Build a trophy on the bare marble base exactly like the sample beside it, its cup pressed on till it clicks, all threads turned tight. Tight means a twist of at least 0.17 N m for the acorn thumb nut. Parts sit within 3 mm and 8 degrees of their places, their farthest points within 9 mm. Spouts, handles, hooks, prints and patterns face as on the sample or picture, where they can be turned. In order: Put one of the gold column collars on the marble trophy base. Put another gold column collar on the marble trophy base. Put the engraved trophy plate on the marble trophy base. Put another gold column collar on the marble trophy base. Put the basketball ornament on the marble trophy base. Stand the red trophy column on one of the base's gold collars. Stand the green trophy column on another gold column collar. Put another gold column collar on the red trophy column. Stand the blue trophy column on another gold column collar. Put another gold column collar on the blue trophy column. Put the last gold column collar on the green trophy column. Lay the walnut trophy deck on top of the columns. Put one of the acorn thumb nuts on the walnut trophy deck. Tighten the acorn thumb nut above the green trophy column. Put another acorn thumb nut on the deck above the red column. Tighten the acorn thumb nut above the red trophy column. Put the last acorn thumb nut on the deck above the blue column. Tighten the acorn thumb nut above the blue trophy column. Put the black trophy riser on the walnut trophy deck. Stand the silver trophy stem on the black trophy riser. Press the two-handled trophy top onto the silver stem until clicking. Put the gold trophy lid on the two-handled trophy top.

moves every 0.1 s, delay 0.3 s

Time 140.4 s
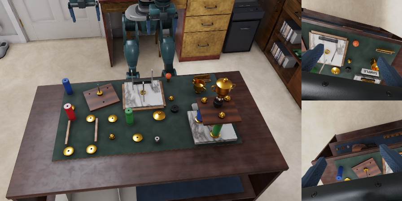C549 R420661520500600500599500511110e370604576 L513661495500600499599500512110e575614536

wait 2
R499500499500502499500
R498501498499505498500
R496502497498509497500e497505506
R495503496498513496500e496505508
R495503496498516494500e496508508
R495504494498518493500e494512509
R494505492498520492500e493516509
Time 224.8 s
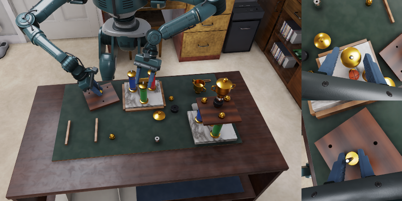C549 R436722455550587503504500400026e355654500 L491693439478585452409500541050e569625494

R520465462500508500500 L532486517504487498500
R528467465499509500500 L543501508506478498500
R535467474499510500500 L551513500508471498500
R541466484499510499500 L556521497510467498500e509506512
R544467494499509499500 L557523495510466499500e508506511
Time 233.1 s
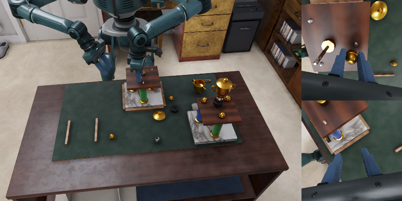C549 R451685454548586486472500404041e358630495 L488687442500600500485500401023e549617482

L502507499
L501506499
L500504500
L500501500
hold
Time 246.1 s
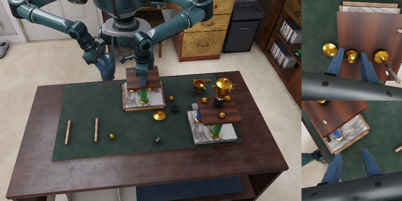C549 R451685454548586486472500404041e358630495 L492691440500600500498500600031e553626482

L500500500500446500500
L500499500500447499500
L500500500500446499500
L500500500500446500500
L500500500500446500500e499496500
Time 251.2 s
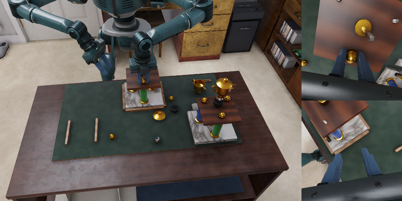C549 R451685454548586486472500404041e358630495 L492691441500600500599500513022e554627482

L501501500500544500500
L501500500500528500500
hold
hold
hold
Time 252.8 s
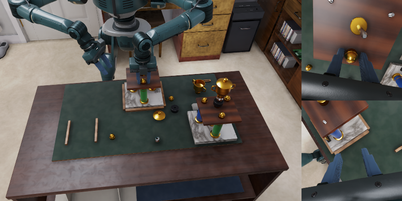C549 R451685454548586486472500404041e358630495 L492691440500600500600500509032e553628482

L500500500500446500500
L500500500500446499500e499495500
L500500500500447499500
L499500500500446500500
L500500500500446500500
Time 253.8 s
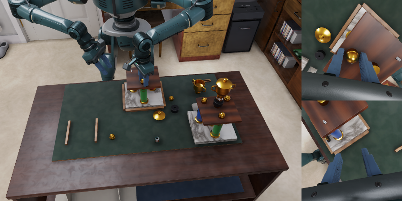C549 R451685454548586486472500404041e358630495 L492691440500600500441500581032e553624483

L500500500500446499500
L500500500500446499500e498494500
L500500500500446500500
L500500500500447500500
L501500500500447500500
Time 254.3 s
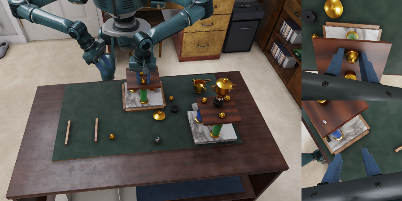C549 R451685454548586486472500404041e358630495 L492691440500600500400500495032e553623482

L500500500500446500500
L500500500500446499500e497493500
L500500500500447499500
L500500500500452500500
L500500500500460500500
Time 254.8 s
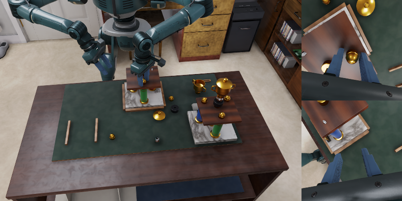C549 R451685454548586486472500404041e358630495 L492691441500600500450500413032e553621483

L500500500500476500500
hold
L500500500
L500500500500500500479
hold
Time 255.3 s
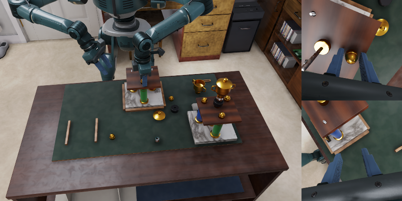C549 R451685454548586486472500404041e358630495 L492691440500600500523500403032e552619483

L500500500
hold
hold
hold
L500500500500518500500
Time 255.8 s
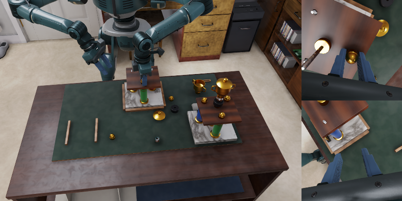C549 R451685454548586486472500404041e358630495 L492691441500600500527500404024e552619483

L500500500500536500500
L500500500500549500500
L500500500500554500500e501502500
L500500500500556500500
L499500500501559500500
L500500501501559500500
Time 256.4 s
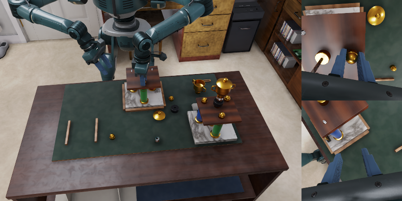C549 R451685454548586486472500404041e358630495 L492691440500600500483500401023e552620483

L500500500500557501500e501502500
L501500500500558500500
L501500501500559500500
L501501501500558500500
L501501500500558500500
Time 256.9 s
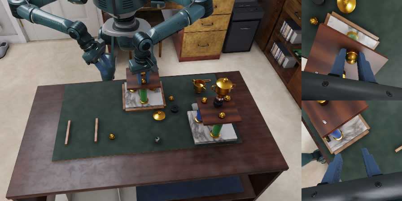C549 R451685454548586486472500404041e358630495 L492691440500600500404500473024e552622483

L501501500500558500500
L501501500500558500500e500501500
L501501500500557500500
L501500499501557500500
L500500500501558500500
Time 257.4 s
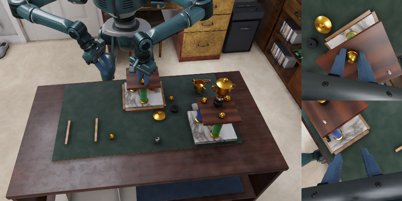C549 R451685454548586486472500404041e358630495 L492691440500600500429500570023e553625482

L500500500500558501500
L500500500500558501500e502500501
L500500500500557500500
L499501501501558500500
L499501501501558500500
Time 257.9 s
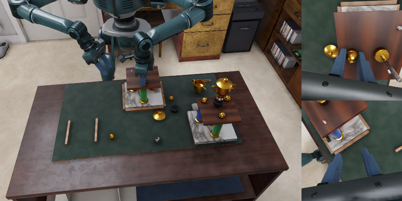C549 R451685454548586486472500404041e358630495 L492691440500600500524500597023e553626482

L500501501501558500500
L501501500500556500500e500500500
L501500500500547500500
L501500501500535500500
L501500500500519500500
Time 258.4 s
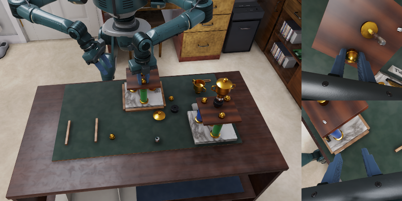C549 R451685454548586486472500404041e358630495 L492691440500600500592500539024e553628482

hold
hold
L501500500500517500500
L501500500500535500500
L501500500500545500500
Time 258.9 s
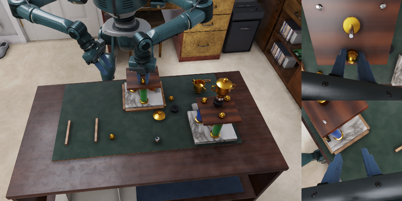C549 R451685454548586486472500404041e358630495 L492691440500600500599500487022e554628482

L501500500500544500500
L501500499500528500500
L500500499500512500500
hold
hold
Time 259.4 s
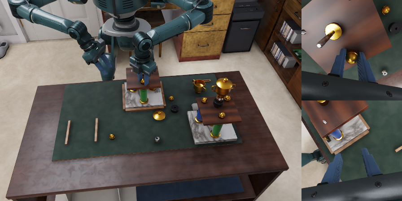C549 R451685454548586486472500404041e358630495 L492691441500600500575500433023e554629482

L500500499500499500510
L500500499500499500509
L500500500
hold
L500500500500498500500
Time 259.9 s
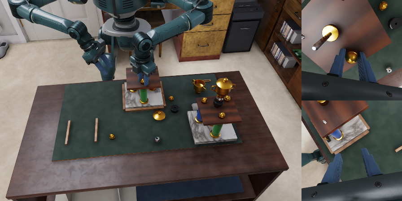C549 R451685454548586486472500404041e358630495 L492691440500600500571500430030e554629482

L500500500500487500500e499495500
L500500500500474500500
L500500500500462500500
L500500500500453500500
L500500500500450499500
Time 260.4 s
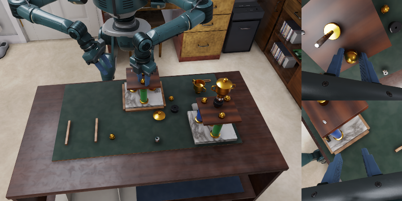C549 R451685454548586486472500404041e358630495 L492691440500600500580500440032e554628482

L500500500500449499500
L500500500500449500500
L500500500500448500500e501496501
L500500501500448500500
L500500500500448499500
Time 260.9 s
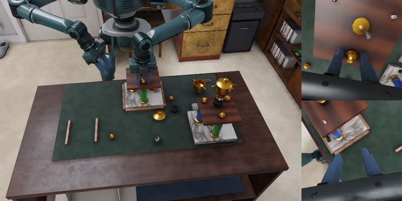C549 R451685454548586486472500404041e358630495 L492691440500600500597500524032e553628482

L500500500500448499500
L500500500499450500500e499495500
L500500500499454500500
L500500500500461500500
L500500500500476500500
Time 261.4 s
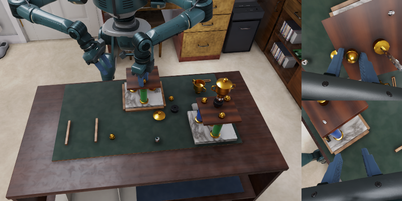C549 R451685454548586486472500404041e358630495 L492691440500600500544499590032e553627482

hold
L500500500500499500500
L500500500500500500479
hold
hold
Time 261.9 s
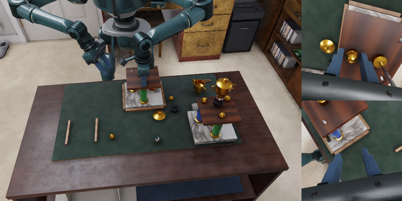C549 R451685454548586486472500404041e358630495 L492691440500600500490500599032e553625482

hold
hold
hold
L500500500500515500500
L500500500500530500500
L500500500501540500500
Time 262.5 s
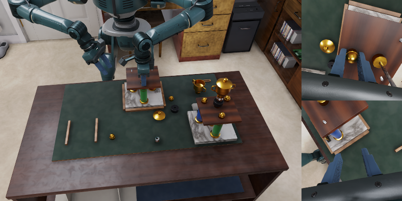C549 R451685454548586486472500404041e358630495 L492691440500600500490500599023e553625482

L500500500501543500500
L500500500500539501500
L500500500500530500500
L500500501500517500500e499496500
hold
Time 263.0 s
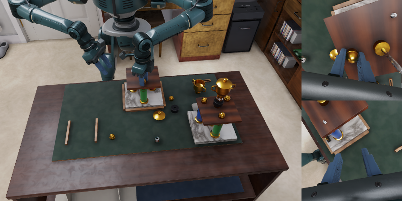C549 R451685454548586486472500404041e358630495 L492691440500600500546500589024e553627482

L500500501501502500500
hold
hold
L500500501500500500510
L500500500500500500509
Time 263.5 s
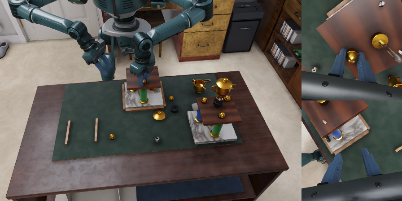C549 R451685454548586486472500404041e358630495 L492691440500600500563500578023e553626482

hold
hold
R499499500 L500498500
R494495499 L500491500
R487489499 L500483499
R478480498 L500477492500495500500
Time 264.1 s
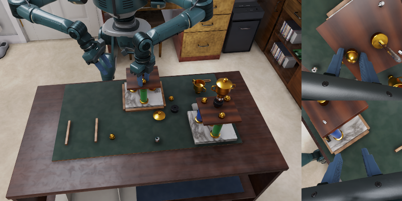C549 R451685454548586486472500404041e358630495 L492691440500600500563501577032e553626482

R471474498 L501472483500490500500
R467471497 L501467473500484500500
R469474497e484488517 L502464468500481499500
R476479497e488491513 L501470473500483499500
R485487499 L501481482500489500500
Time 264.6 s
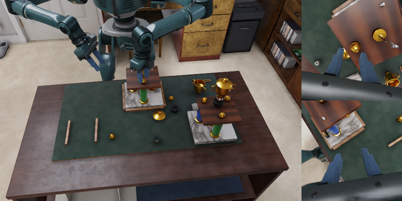C549 R442677453548586486472500404041e352627500 L492681437500600500557500582032e552622482

R493494500 L501492490500494500500
hold
L500500500
hold
L500500500 B500500501
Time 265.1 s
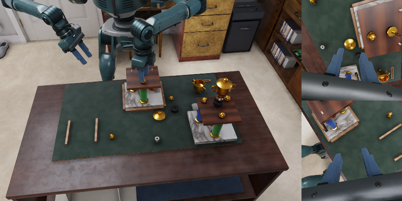C549 R431668452548586486472500404041e346624505 L493669425500600501535500594032e545617480

B500500507
B500500518
B500500532
B500500544
B501499555
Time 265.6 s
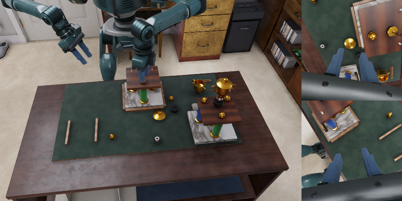C549 R431668452548586486472500404041e346624505 L494668425500600500535500594032e545617480

B501499563
B500500570
B500500573
B500500577
B501499576
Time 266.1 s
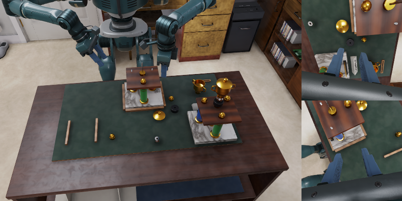C549 R449668449550586493487500401041e359624486 L515669432500600500520500598032e559617496

B501500571
B500500565
B500500558
B500499550
B500500538
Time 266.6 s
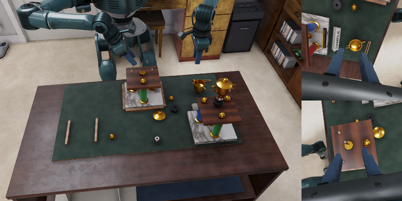C549 R482668451550586508515500401041e385624461 L550669453500600500492500600032e574617527

B500500525
B500500512
hold
hold
hold
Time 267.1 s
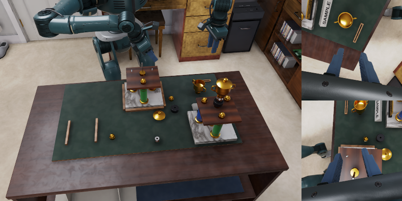C549 R504668458547586517534500406041e404624450 L570669473500600500473500596032e579617547

hold
R490500497 L496504498500493500506
R479501492 L491509496500485500500
R469504486500497501500 L485515493500476500500
R465509479499494503500 L482519490500469500500
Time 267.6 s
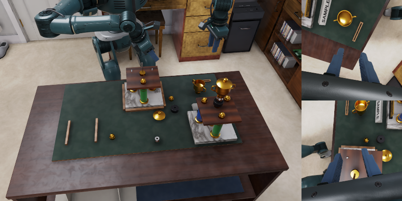C549 R504668458547586517535500406041e404624450 L570669473500600500472500596032e579617548

R467518470497487507500 L480522489500465500500
R469528462496481510500 L478523489500463500500
R471533458495477510500 L478523490500463500500
R471533456494476510500 L479522489500463499500
R470532456492476510500e515504496 L479522489500463499500
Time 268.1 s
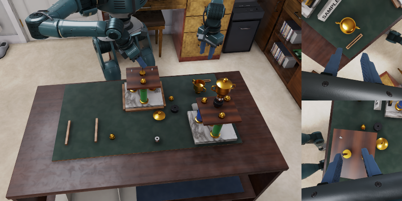C549 R491670450544588519541499409041e394628452 L564676470500600500437500578038e577620542

R470532455491476509500 L478522489500463500500e487504485
R471532453490476508500 L479522490499462500500
R471533453490476507500 L478522489499462500500
R473532453489476506500 L479523489500463500500
R474532454489477506500 L479522489500463500500
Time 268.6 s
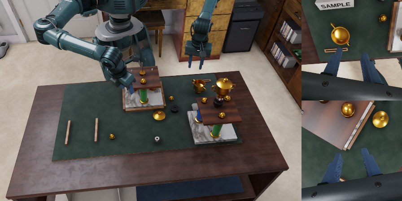C549 R474689424517596520578500437041e401632450 L551689463500600501401500513038e571624534

R477531459490479504500 L478522489500463500500
R481530466491482503500 L478522489500462500500
R489526479494490501500 L479522490500463499500
R497522491497496500500 L479522489500463499500
R500512498 L479522489500464500500
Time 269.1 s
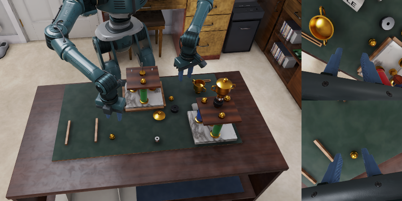C549 R461705401502600507596500471041e408638449 L541700457500600500412500452038e563629525

R501504500 L480520490499466500500
L485515493499474500500
L490509495500483500500
L495505498500492500500
hold
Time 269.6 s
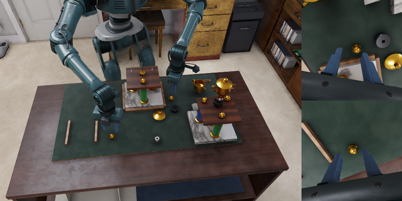C549 R457716394500600500599500484041e411643449 L528713450500600500468500405038e552636518

hold
L501499500500500500500
L500501499
L500507498
L500514498
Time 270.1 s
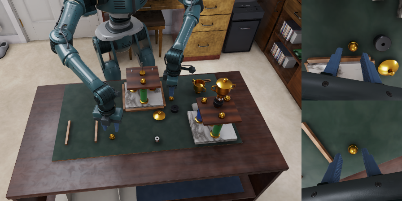C549 R458716394500600500599500484041e411643449 L526716449500600500484500401038e549638516

L501522498
L500527499
L499524500
L500516500
L501507500
